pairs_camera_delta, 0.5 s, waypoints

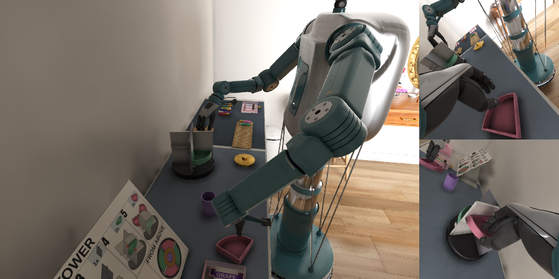R -17 -38 1096, -6 93 36, -70 22 -68, 20, tips 15 29 125, 24 64 126, 7 64 125. L 93 276 723, 12 87 48, -8 49 -87, 21, tips 15 -29 124, 24 -65 125, 7 -65 125. Base. Camera 1465, -2 -87 -49

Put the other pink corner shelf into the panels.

R: position x=+55 y=-22 z=+26 rotation rx=+7.9 ry=-7.1 rz=+1.2 grip=+25 thumb thumb_x=+0 thumb_y=-12 thumb_z=+0 index index_x=+0 index_y=+12 index_z=+0 middle middle_x=+0 middle_y=+13 middle_z=+0 | L: position x=-1 y=+37 z=+21 rotation rx=+0.0 ry=-0.1 rz=+0.1 grip=-10 thumb thumb_x=+0 thumb_y=-5 thumb_z=+0 index index_x=+0 index_y=+6 index_z=+0 middle middle_x=+0 middle_y=+6 middle_z=+0 | base forward=+0 left=+0 turn_left=+0.0
